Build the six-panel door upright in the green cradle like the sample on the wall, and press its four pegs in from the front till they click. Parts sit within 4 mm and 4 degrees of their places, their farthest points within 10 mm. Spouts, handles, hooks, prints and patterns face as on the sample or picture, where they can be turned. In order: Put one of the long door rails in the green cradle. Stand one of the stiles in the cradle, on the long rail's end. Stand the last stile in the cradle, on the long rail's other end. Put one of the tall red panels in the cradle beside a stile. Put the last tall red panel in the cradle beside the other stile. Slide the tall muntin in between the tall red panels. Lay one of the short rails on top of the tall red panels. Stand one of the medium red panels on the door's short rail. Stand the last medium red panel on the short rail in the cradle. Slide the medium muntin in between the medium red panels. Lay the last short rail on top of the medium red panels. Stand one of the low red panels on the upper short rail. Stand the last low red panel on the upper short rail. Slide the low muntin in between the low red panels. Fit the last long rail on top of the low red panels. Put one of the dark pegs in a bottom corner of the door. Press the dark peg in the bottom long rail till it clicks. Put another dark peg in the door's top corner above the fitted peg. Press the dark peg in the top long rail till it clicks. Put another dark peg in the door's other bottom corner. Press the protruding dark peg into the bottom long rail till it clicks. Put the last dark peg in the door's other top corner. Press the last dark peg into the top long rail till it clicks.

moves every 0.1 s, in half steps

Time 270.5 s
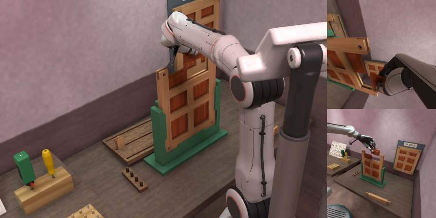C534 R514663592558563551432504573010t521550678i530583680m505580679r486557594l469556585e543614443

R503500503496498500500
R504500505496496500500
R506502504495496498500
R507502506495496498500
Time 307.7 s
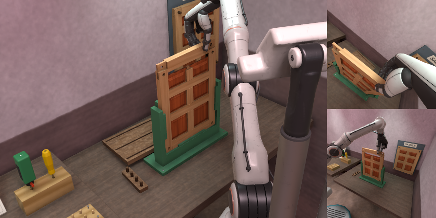C534 R525663604511598486428517567018t522547678i531588676m505585673r486557594l469555585e546646505

R505502491
R505504491
R500506496
R498508501
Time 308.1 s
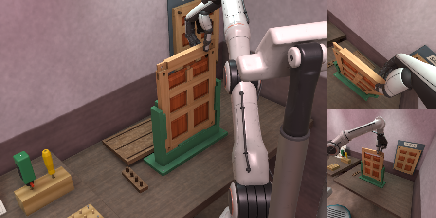C534 R525664603511599487428517567018t522548678i531588676m505585673r486557594l469555585e546642502

R496512501
R497514499
hold
hold
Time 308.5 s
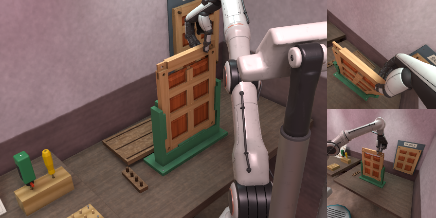C534 R525665604511599486428517567018t522547678i531588676m505585673r486557594l469555585e546642501

hold
hold
R497502499t502526492i499489496m501490495
R499498498t500509498i500496499m500496499
